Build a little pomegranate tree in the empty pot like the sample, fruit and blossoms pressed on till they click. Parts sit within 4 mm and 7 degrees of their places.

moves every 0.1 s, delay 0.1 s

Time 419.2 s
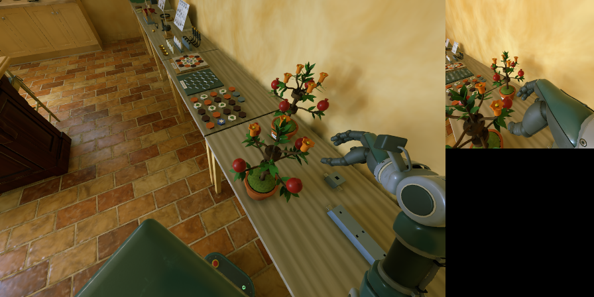C552 R577588315463579549560480577058t515510625i523583625m506583625r490540566l479539560e580622228

R533535472507489498500
R523524478505492499500
R509511490503497500500
hold
R497500502
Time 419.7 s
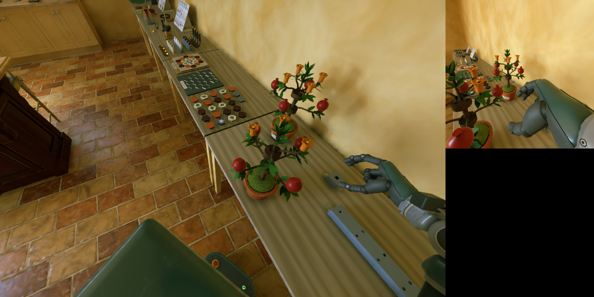C552 R589599306457575550549473583058t515510624i523583625m506583625r490540566l479539560e577626205

hold
R501497494499499500500t500504500i500496500m500496500
R506491482497498502500i500498500m500498500l500500499
R512488468497497503500t500501500i500499500m500499500l500501500e512491483
R516489455498498503500t500501500i500499500m500499500e505492472
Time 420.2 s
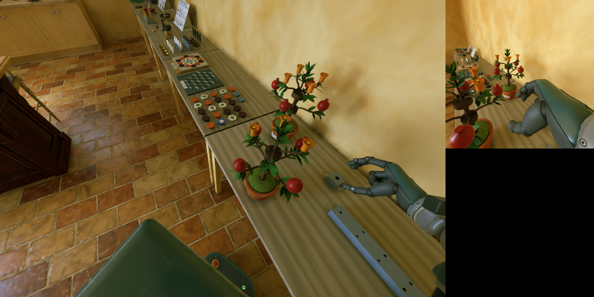C552 R591597302455576548548475584053t515513625i523581625m506581625r490540566l479539559e579625203

R516497446500500502500t500505500i500497500m500497500r500500499l500500499e491498463
R514508442503502501500t500499500i501500500m500500501r500500501l500499500e472504457
R511519443505503500500t500504500i500498500m500498500r500500499e455510458
R508528445505504498500t500499500i500499500m500499500r500500501l500500501e444511463
R505535448504505495500m500499500
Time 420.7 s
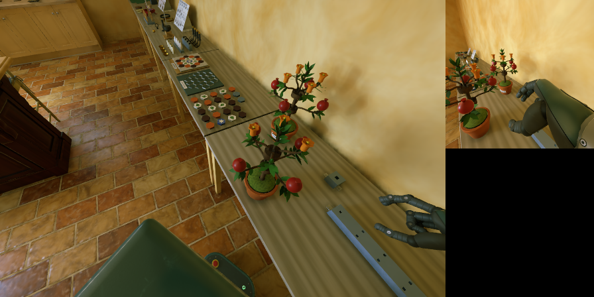C552 R599600275455573552550473582049t515516625i524579625m506579625r490540566l478539559e570625185

R503539451502506494500
R501541453499506493500
R501541454496505492500
R500541456494505491500
R501541458492504491500e464485474
